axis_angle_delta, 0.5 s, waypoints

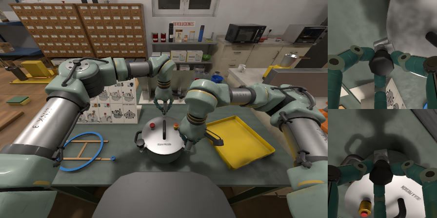R 347 -103 166, 0 0 -100, -22 98 0, 28, tips 0 -22 145, 15 13 144, -23 7 145. L 555 -1 164, 0 0 -100, -99 -14 0, 28, tips 0 22 145, 22 -8 146, -16 -14 145. Base. Head 0 42. Camera 110 0 576, 74 0 -68, 0 -100 0

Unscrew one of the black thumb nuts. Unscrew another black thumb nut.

right position: 0.2 0.0 0.1; rotation: 0.01 0.00 1.00 66.6; gripper: 1.3; thumb: 0.0 3.0 -1.8; index: -3.0 -2.4 -2.7; middle: 4.2 -1.5 -3.0
left position: 0.0 -0.1 0.1; rotation: 0.00 0.00 1.00 66.6; gripper: 1.4; thumb: 0.0 -2.9 -1.9; index: -4.2 1.7 -3.1; middle: 3.1 2.5 -2.9
base: 0.1 -0.1 0.0
head: -0.1 0.0
